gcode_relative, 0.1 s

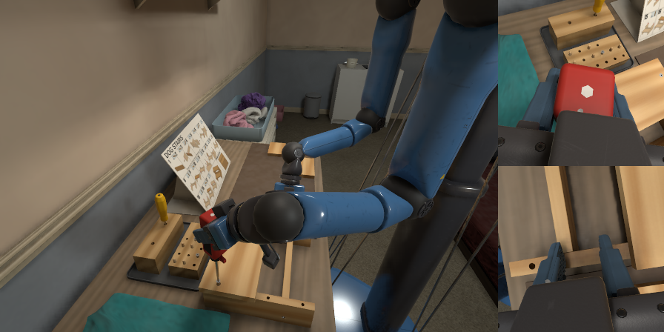R 324 70 97, 1 54 -84, 100 -1 0, 39. L 483 320 281, 66 -40 -63, -52 -85 -1, 46. Base. Camera 325 693 681, 16 -84 -52, -98 -19 0

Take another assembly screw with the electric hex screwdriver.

T1 G91 G1 X0.0 Y0.0 Z0.0 A0.0 B0.0 C0.0 S39.6
T2 G91 G1 X0.3 Y0.4 Z-0.9 A0.0 B0.0 C0.0 S36.3
